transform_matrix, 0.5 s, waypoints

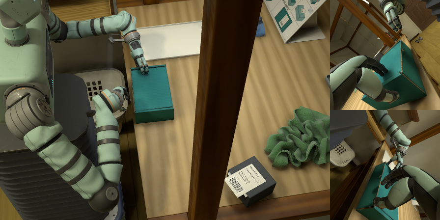R 302 -11 915, 28 11 -96, 19 97 16, 32, tips 13 18 104, 18 62 105, 3 63 105. L 389 190 866, 13 -41 -90, -27 86 -43, 49, tips 13 -9 104, 17 -69 105, 3 -71 105. Base. Camera 309 -953 2082, 9 60 -79, 99 -17 -1
right matrix: -0.943 0.186 0.276 0.302 0.222 0.969 0.106 -0.011 -0.248 0.161 -0.955 0.915; gripper: 0.032; thumb: 0.013 0.018 0.104; index: 0.018 0.062 0.105; middle: 0.003 0.063 0.105
left matrix: -0.954 -0.268 0.134 0.389 -0.299 0.863 -0.406 0.190 -0.007 -0.427 -0.904 0.866; gripper: 0.049; thumb: 0.013 -0.009 0.104; index: 0.017 -0.069 0.105; middle: 0.003 -0.071 0.105
base: 0.000 0.000 0.000

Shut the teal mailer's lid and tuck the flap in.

right matrix: -0.853 0.295 0.431 0.310 0.406 0.893 0.193 -0.016 -0.328 0.339 -0.882 0.847; gripper: 0.019; thumb: 0.013 0.027 0.103; index: 0.018 0.054 0.104; middle: 0.003 0.056 0.105
left matrix: -0.946 -0.294 0.136 0.389 -0.324 0.860 -0.395 0.189 -0.001 -0.418 -0.909 0.864; gripper: 0.047; thumb: 0.013 -0.008 0.104; middle: 0.003 -0.068 0.106
